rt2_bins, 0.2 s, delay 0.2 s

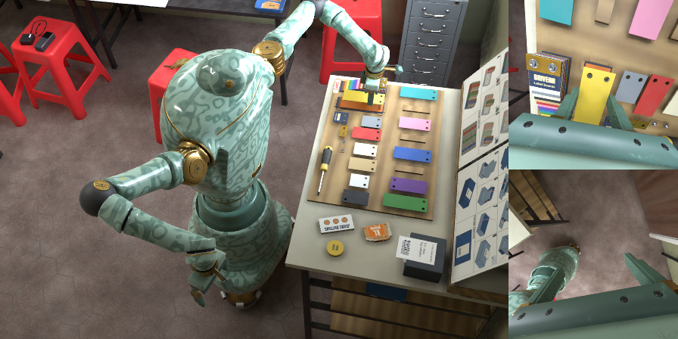R 317 -474 228, 0 0 -100, 0 -100 0, 110. L 364 488 70, -1 0 -100, 29 -96 0, 51. Base. Camera 871 -901 1701, -36 45 -82, 85 51 -9

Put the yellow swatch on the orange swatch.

0 128 128 128 128 128 128 0 128 128 117 128 128 128 158 128 128 128
